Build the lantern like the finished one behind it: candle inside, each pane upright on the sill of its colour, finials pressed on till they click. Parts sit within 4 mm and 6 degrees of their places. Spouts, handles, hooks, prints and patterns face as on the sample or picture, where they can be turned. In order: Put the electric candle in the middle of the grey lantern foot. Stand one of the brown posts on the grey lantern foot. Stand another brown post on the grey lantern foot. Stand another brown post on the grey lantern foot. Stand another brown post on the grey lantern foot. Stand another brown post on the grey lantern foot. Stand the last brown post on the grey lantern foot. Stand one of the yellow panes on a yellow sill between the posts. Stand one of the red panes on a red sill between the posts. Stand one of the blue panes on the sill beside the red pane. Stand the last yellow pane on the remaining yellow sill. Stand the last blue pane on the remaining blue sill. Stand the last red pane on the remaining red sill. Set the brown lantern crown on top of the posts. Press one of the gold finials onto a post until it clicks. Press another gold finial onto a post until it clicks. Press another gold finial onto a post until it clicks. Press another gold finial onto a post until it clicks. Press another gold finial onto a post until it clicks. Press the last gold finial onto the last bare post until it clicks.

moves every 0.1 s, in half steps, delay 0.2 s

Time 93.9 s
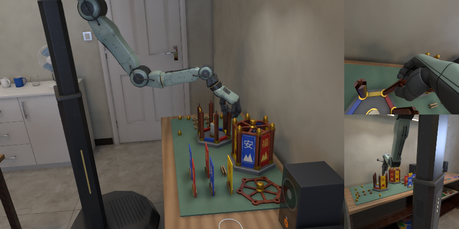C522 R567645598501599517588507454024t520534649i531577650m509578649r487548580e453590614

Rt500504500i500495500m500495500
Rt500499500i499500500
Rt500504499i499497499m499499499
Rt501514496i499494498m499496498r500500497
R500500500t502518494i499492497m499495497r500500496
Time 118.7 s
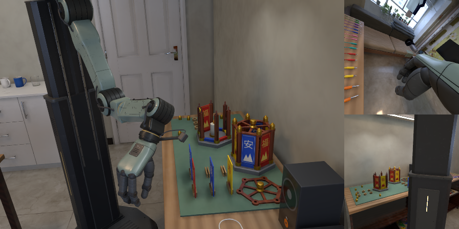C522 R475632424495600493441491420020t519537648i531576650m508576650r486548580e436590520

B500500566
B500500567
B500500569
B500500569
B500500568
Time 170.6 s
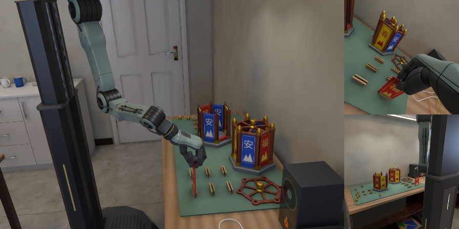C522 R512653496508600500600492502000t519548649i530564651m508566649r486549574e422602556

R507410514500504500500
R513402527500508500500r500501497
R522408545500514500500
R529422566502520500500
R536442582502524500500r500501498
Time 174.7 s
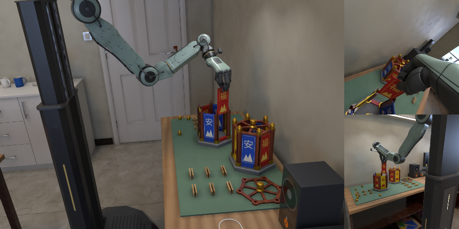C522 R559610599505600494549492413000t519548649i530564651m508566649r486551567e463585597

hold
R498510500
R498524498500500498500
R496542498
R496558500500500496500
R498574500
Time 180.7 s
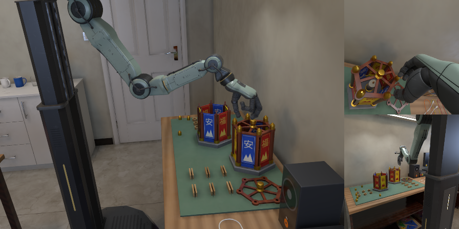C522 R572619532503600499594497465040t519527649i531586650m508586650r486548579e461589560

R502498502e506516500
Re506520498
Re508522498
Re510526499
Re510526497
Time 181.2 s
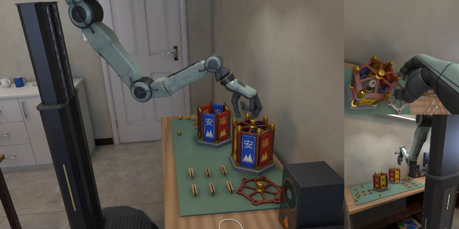C522 R572619532503600499594496465040t519527649i531586650m508586650r486548579e463594559

R500498498e512528497
Re514530497
Re514530497
Re514530497
Re516530497
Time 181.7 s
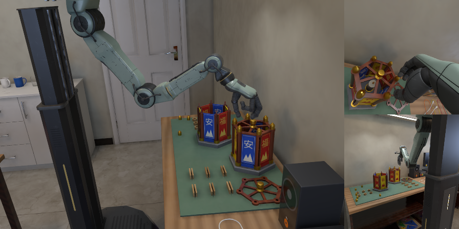C522 R572619532503600499594496465040t519527649i531586650m508586650r486548579e466602558

R500500502500500500500e516530497
Re516528497
Re516526497
Re518524495
Re518524495
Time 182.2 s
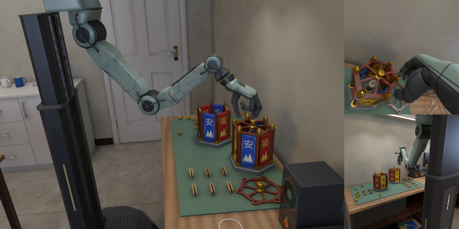C522 R572619532504600499594496465040t519527649i531586650m508586650r486548579e470610557

Re518524495
Re518524495
Re518524495
Re518522495
Re516520497
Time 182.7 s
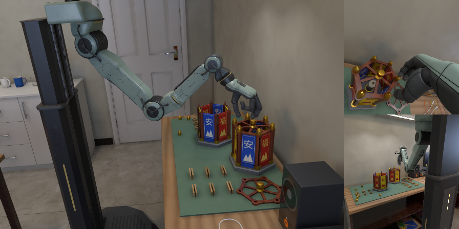C522 R572619532503600499594496465040t519527649i531586650m508586650r486548579e475617556

R500500500e514516497
Re510512497
Re508510498
hold
Re504506498
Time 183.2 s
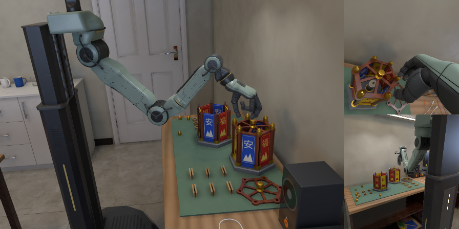C522 R572619532503600499594496465040t519527649i531586650m508586650r486548579e479621555

R500502500
hold
hold
hold
R494508494
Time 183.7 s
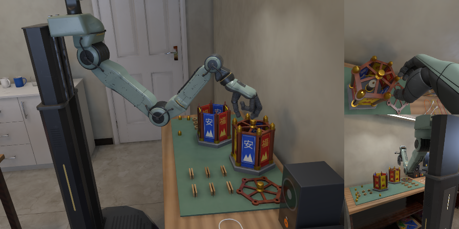C522 R572619532503600499594496465040t519527649i531586650m508586650r486548579e479622555

R491518485500498500500
R485532471500492500500
R482546459500488502500
R483562447500486502500
R487576439500484500500
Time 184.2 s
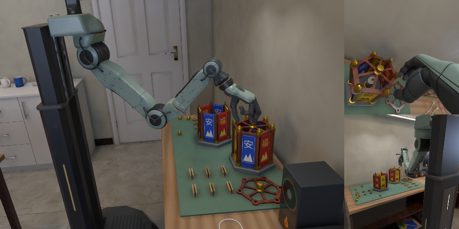C522 R569626526503600498595497470040t519527649i531586650m508586650r486548579e475625552

R501584436502482500500
R513586439502480502500
R525584439500482502500
R531582440500482500500
R531578444500482500500
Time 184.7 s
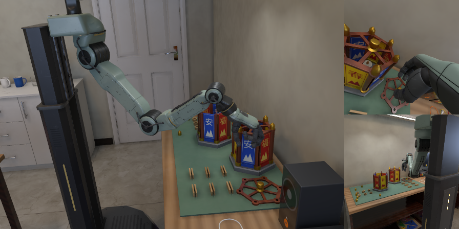C522 R570648509500600500599499487040t519527649i531586650m508586650r486548579e469627543

R529572447498484500500
R528564453498486498500
R524556459500488498500
R520542471500490498500
R513524481498494498500
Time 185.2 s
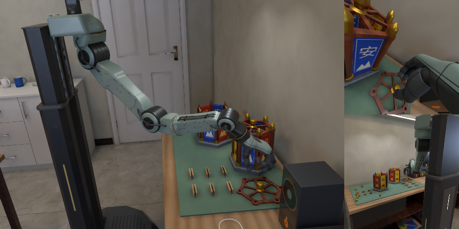C522 R578668496499600501600501502040t519527649i531586650m508586650r486548579e474618534

R507510490
hold
R502500502
hold
hold
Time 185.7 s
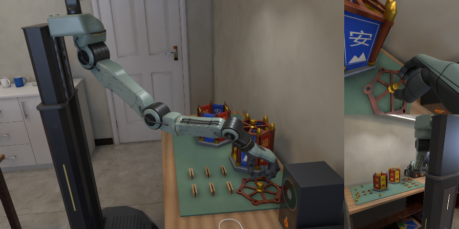C522 R579671493500600500600500504040t519527649i531586650m508586650r486548579e476614532

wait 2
R498508500
R498518500
R500532500
R502540500500498500500t500503500i500498500m500498500
R500538500t500507500i500495500m500495500
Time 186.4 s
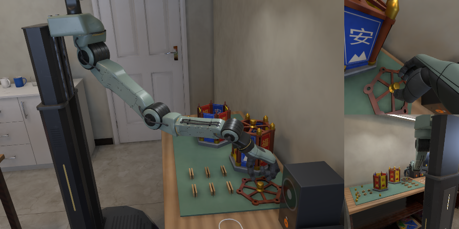C522 R579674493500600500600500504040t519527649i531586650m508586650r486548579e476614531

R500528500500500500500t500510500i500491500m500492500
R500516500t500506500i500489500m500490500
R500508500t500505500i500495500m500495500
Rt500499500i500496500m500495500
Rt501509497i499497498m500497498r500500499
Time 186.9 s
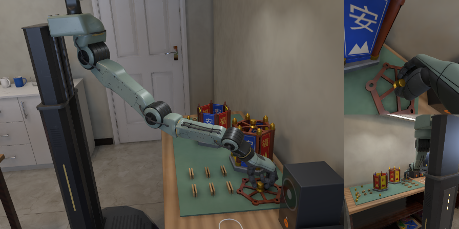C522 R579682493500600500600500505023t520535649i531576650m508577650r486548579e477613531

Rt502519494i499492497m499493496r500500496
Rt502527491i498490496m499490495
Rt502524492r500500496
Rt502520494i499491498r500500497
Rt501515495i499493498m500492497r500500497
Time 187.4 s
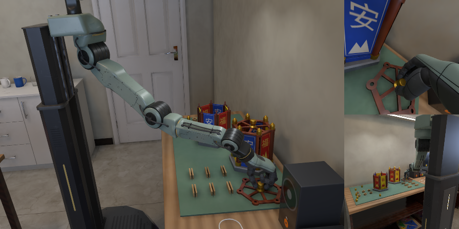C522 R579682493500600500600500505018t520538648i530574649m508576649r486548575e477613531

Rr500501497
Rr500501497
Rr500501497
R500498500
R500488500r500501497
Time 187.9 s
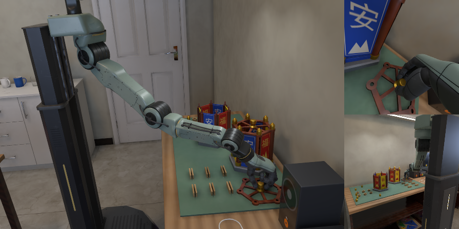C522 R579682493500600500600500505019t520537648i531574649m508576649r486549571e477613531

R500472500
R500448500
R500426500r500501499
R500406500t501518495i499492498m500491497
R500396502t501521493i499491497m500490496
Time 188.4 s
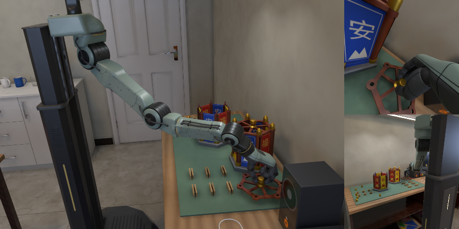C522 R580672493500600500600500505019t520537648i531574649m508576649r486551568e476614531

R500390502t502523493i498490497m500489496
R500388500
R500386500
R498390506m499488495
R495394522500496502500
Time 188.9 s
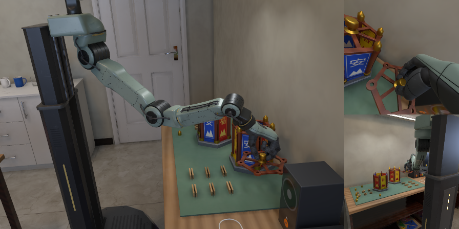C522 R579642493500600500600500505018t520538648i531574650m508577650r486551567e479610530

R490402542500494502500
R484422567502492500500
R477446587502488500500
R473472601502486502500
R472490607500486502500
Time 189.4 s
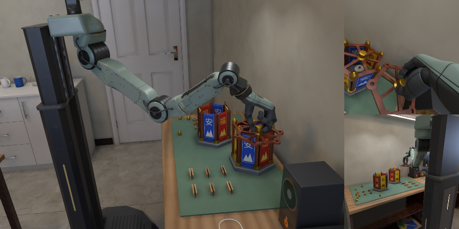C522 R576619507501600500599499511018t520538648i530574650m508576649r486551567e482608533

R472500609500486502500
R472502609502484502500
R472502609502484502500
R472504609502486502500
R470508609502486502500
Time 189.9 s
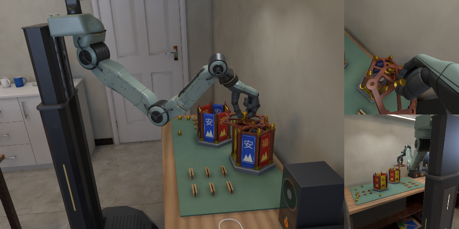C522 R568618536501600499597500524018t520538648i530574650m508576649r486551567e480618546

R472508609502484502500
R472508607502484502500
R472512607502486502500
R472514607500486500500
R472514607500486500500
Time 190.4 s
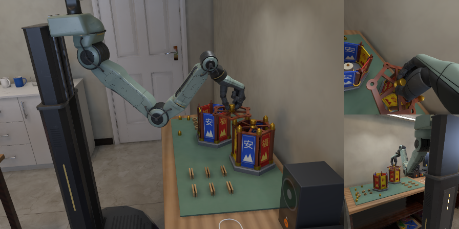C522 R560620565500600500593500537018t520538648i530574650m508576649r486551567e477625560

R470514607502486502500
R473514605502486502500
R473516605502486500500
R473514603502486500500t501522493
R475512591500488500500
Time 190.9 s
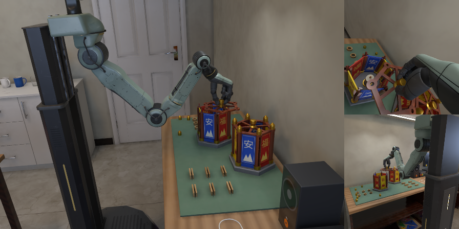C522 R552624595500600500587500549018t520538648i530574650m508576649r486551567e472631575

R480510575500490500500
R485508551502492500500
R490504530
R497502512502498500500
hold
